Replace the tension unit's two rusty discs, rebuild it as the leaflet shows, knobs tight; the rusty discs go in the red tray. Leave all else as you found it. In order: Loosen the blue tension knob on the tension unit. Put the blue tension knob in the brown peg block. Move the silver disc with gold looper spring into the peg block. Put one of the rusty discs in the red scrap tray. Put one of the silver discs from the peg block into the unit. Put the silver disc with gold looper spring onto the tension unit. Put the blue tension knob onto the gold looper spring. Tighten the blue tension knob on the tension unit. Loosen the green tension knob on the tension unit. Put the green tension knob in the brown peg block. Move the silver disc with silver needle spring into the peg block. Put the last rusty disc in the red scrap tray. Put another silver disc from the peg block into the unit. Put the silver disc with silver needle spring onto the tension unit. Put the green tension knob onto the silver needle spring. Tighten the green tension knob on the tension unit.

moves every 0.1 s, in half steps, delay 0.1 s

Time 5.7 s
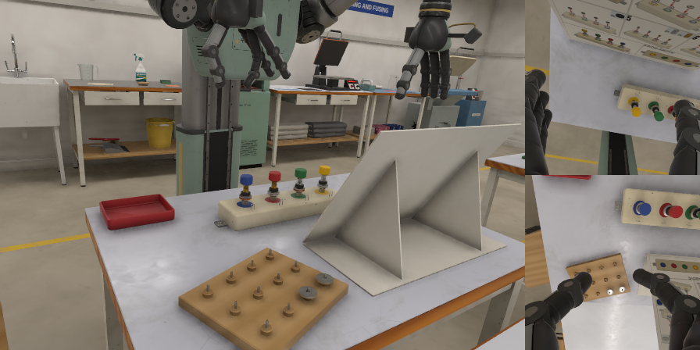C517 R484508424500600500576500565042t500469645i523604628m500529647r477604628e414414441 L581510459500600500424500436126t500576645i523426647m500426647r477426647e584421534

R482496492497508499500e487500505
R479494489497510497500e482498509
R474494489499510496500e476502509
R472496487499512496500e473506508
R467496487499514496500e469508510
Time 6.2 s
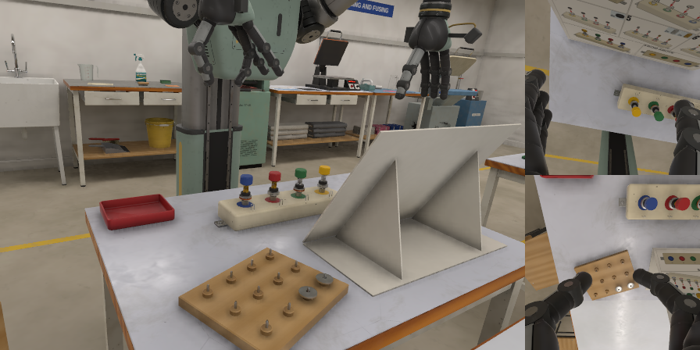C517 R479507421502600499580499559042t500469645i523604628m500529647r477604628e407415443 L581510459500600500424500436126t500576645i523426647m500426647r477426647e584421534

R464498486500516494500e466510511
R463500487500516494500e462512513
R461502489500518494500e460516513
R462504491502518493500e458520514
R464508495503518490500e458526512
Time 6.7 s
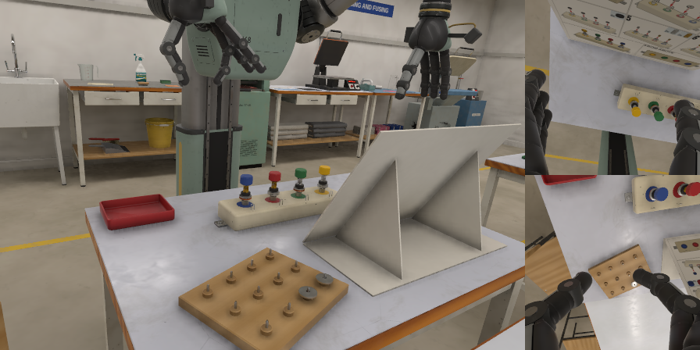C517 R470508417507600498588494548042t500469645i523604628m500529647r477604628e396419447 L581510459500600500424500436126t500576645i523426647m500426647r477426647e584421534

R464514497503520490500e456532513
R468518500505518490500e457536510
R472520505506518489500e459542510
R480524508508516488500e462546506
R486530514508514488500e465550505
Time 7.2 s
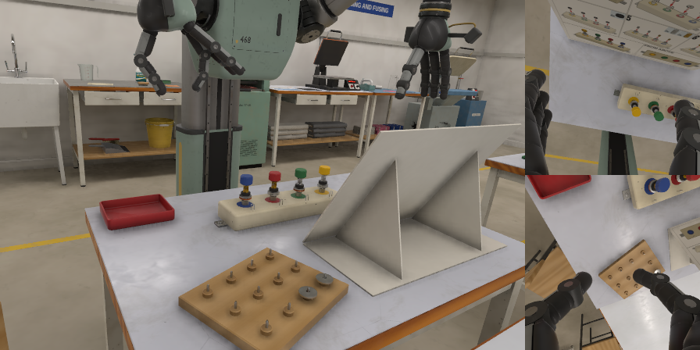C517 R460512415518598500594483530042t500469645i523604628m500529647r477604628e382429451 L581510459500600500424500436126t500576645i523426647m500426647r477426647e584421534

R494534517510514487500e468554502
R504536522510512487500e474562495
R512536525512508487500e480564493
R522536528512504487500e487564488
R530536533512502487500e494566485
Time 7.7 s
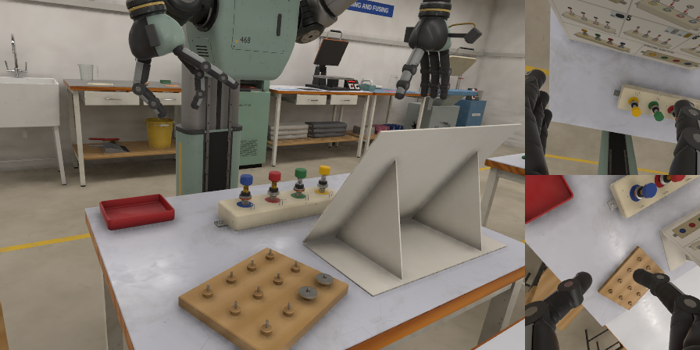C517 R460522420531595508593468516042t500469645i523604628m500529647r477604628e374444452 L581510459500600500424500436126t500576645i523426647m500426647r477426647e584421534

R539534539513500489500e502570478
R546532542511498489500e513572473
R553528542511494489500e518564469
R556524545510492492500e526556466
R558520548509490495500e531554464
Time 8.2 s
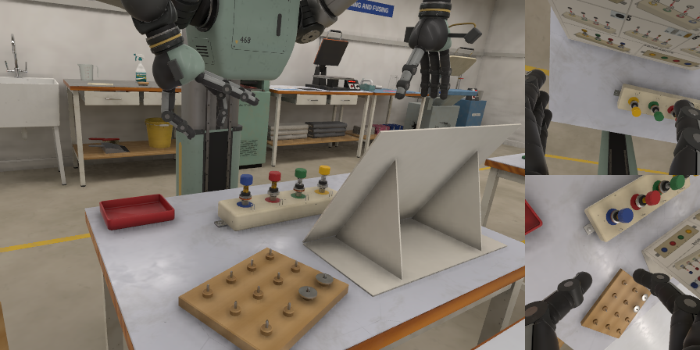C517 R472531430541589519589457513042t500469645i523604628m500529647r477604628e374462446 L581510459500600500424500436126t500576645i523426647m500426647r477426647e584421534

R558518550509488495500e539546461 Le499502496
R558514550505484496500e545536461
R556512551503482497500e552528456
R549510549502484499500e551520461
R543508545499484503500e556510461
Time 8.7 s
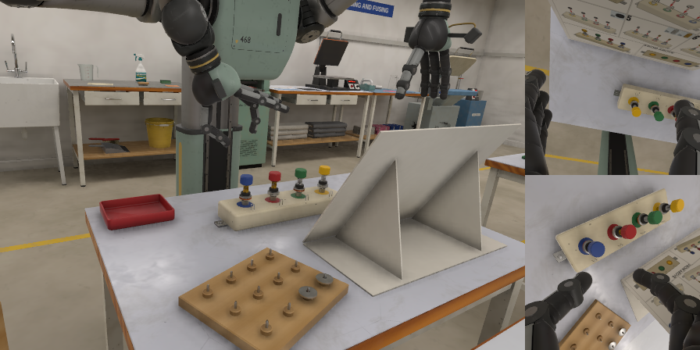C517 R487536442541586530585452522042t500469645i523604628m500529647r477604628e385472436 L581510459500600500424501436126t500576645i523426647m500426647r477426647e584421534

R539506545497482503500e559498460
R533506541496482506500e561490463
R525506535492482507500e560484466
R519506531490484508500e557476469
R514504525488486509500e554472474
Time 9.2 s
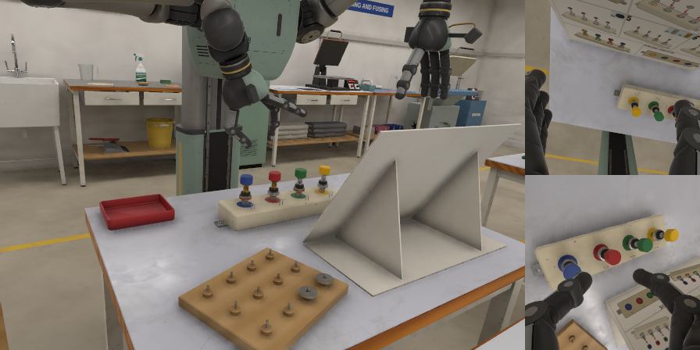C517 R497539453532589533582457537042t500469645i523604628m500529647r477604628e400471427 L581510459500600500424501436126t500576645i523426647m500426647r477426647e584421534

R509504518488486509500e553468482
R502506512487486510500e547464482
R498504507485488510500e546460486
R494502502485490512500e545458489
R492502497485492512500e542460492
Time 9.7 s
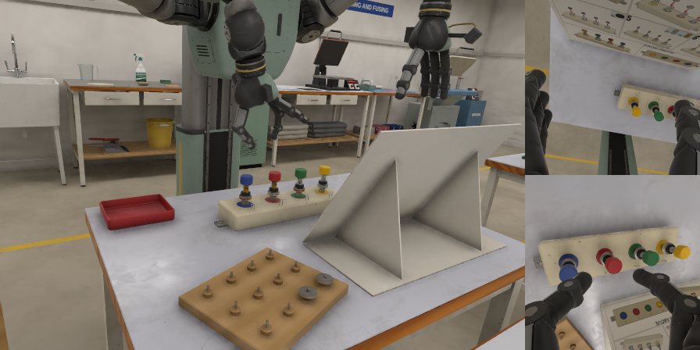C517 R498541456520595525580470552042t500469645i523604628m500529647r477604628e414462422 L581510459500600500424501436126t500576645i523426647m500426647r477426647e584421534

R491502493485492510500e537458496
R489500489485494510500e532456498
R487498488487494510500e529460502
R486496486487496510500e525460503
R488496485488496507500e521466505
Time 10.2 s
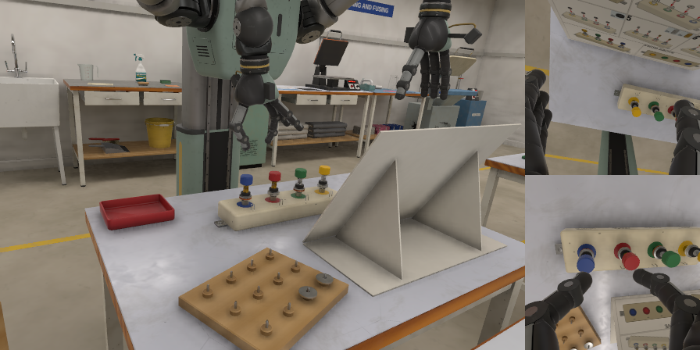C517 R495542453508599513578485561042t500469645i523604628m500529647r477604628e422451421 L581510459500600500424501436126t500576645i523426647m500426647r477426647e584421534

R489496487488498507500e523474504
R489496487490498506500e521476505
R489496489491498505500e515476505
R492496490493500505500e512480504
R493496494495500504500e510486503
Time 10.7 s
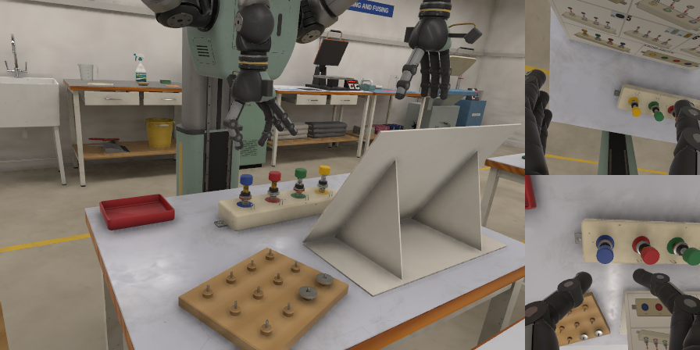C517 R492541448502600503577497563042t500469645i523604628m500529647r477604628e426443422 L581510459500600500424500436126t500576645i523426647m500426647r477426647e584421534

R497496497496500501500e507494502
R498498501e507498502
R498498501498500501500
hold
hold
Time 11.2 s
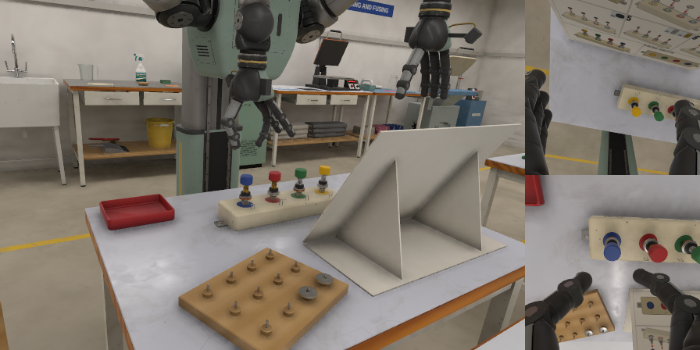C517 R491541447500600500577500563042t500469645i523604628m500529647r477604628e427440423 L581510459500600500424500436126t500576645i523426647m500426647r477426647e584421534

R501504504500514500500 L503498501
R501510504500530500500 L507498497
R501512502500536500500 L513500495
R499512503500536500500 L518500491
R499512503500536500500 L520498490
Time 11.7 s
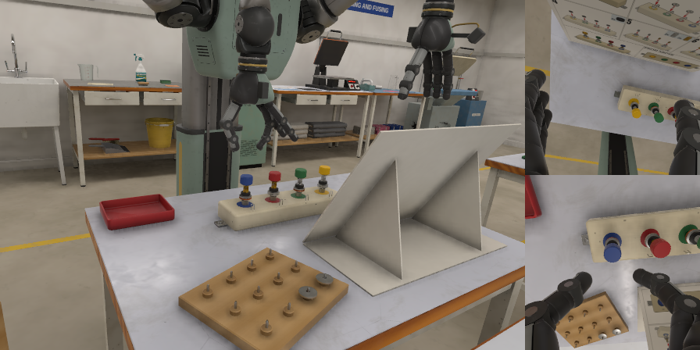C517 R491542447500600500586500552042t500469645i523604628m500529647r477604628e428442422 L582509458500600500424500436126t500576645i523426647m500426647r477426647e584421533

R500514504500534500500 L521498488
R500514504500534500500e507506497 L522498489
R501512502500534500500 L518498491
R501512502500536500500 L513498495
R499514503500536500500 L509498496
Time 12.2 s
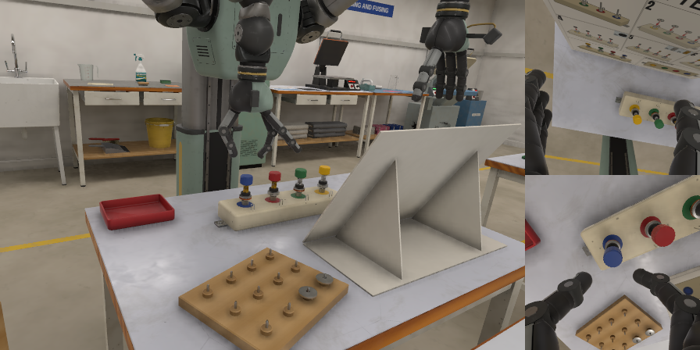C517 R491547447500600500598500517042t500469645i523604628m500529647r477604628e429444421 L588509454500600501424500436126t500576645i523426647m500426647r477426647e581423529

R499514503500534500500 L504498500
R499514503500536500500
R500512504500534500500
R500510504500532500500e508504499
R501506502500520500500
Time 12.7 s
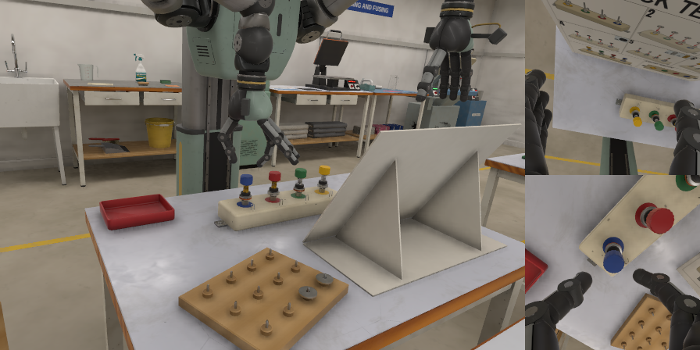C517 R491551447500600500599500483042t500469645i523604628m500529647r477604628e430448420 L590509453500600501424500436126t500576645i523426647m500426647r477426647e581423528

hold
hold
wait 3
L500498506
hold
L500498506
